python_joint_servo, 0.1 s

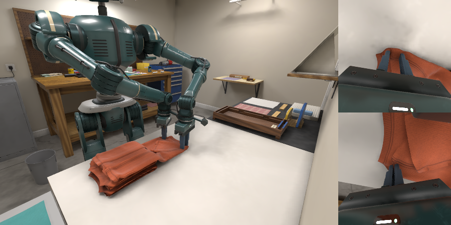R joints 64 -18 -115 73 -111 69 -113, 272 159 16, 0 -1 -100, 56 -83 1, 3. L joints 63 41 -100 98 -116 67 80, 399 177 21, 0 0 -100, 26 -97 0, 27. Torso joints 499. Base. Camera 850 -313 430, -71 61 -35, 65 76 1
right.servo_j([1.116, -0.316, -2.007, 1.282, -1.931, 1.205, -1.971])
right.gripper.move(0.003)
left.servo_j([1.091, 0.708, -1.750, 1.710, -2.032, 1.162, 1.397])
left.gripper.move(0.027)
torso.move(0.499)
base.move(0.000, 0.000, 0.000)

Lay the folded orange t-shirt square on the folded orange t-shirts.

right.servo_j([1.112, -0.316, -2.011, 1.276, -1.932, 1.202, -1.975])
right.gripper.move(0.000)
left.servo_j([1.090, 0.706, -1.749, 1.709, -2.032, 1.162, 1.396])
left.gripper.move(0.029)
